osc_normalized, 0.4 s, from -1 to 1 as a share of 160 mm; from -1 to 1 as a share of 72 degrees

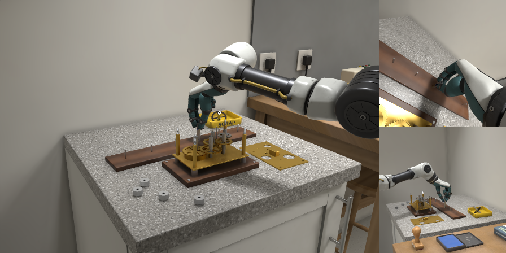R 596 -477 935, 9 -4 -100, 89 -45 10, 1, tips 15 39 124, 24 56 125, 6 54 125, -10 41 63, -21 39 57. Base. Camera 200 306 1227, 45 -83 -32, -88 -48 0

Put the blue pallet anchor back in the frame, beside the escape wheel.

[-0.002, 0.001, 0.029, 0.000, 0.000, 0.000, 1.00, -0.002, -0.007, 0.001, -0.003, -0.008, -0.001, 0.000, 0.000, 0.000, 0.000, 0.003, -0.015, 0.004, 0.007, -0.013, 0.000, 0.000, 0.000]
